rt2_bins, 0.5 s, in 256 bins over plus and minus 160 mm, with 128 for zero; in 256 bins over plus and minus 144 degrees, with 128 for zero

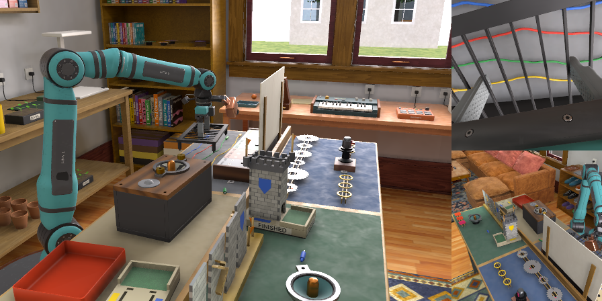R 529 387 100, 0 -1 -100, 15 99 -1, 98. Base. Camera 697 -1325 604, -4 95 -32, 100 5 0

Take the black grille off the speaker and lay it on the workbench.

0 128 131 106 128 128 128 58 128 128 128
